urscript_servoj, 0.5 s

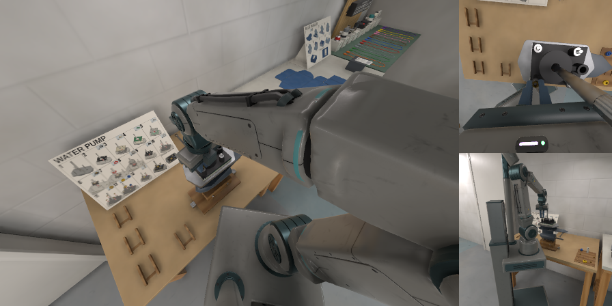R joints -22 -12 33 127 9 57 -11, 223 283 321, 4 10 -99, 87 -48 -1, 12. Torso joints 464. Base. Head 9 55. Camera -5 161 739, 57 9 -82, 15 -99 0
servoj([-0.3886, -0.2018, 0.5699, 2.2132, 0.1513, 0.9999, -0.1853])
rq_move(226)
set_torso([0.464])
set_base([0.000, 0.000, 0.0000])
set_head([0.1526, 0.9577])

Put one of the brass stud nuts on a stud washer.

servoj([-0.3888, -0.1961, 0.5716, 2.2269, 0.1497, 0.9816, -0.1851])
rq_move(233)
set_base([0.000, 0.000, 0.0001])
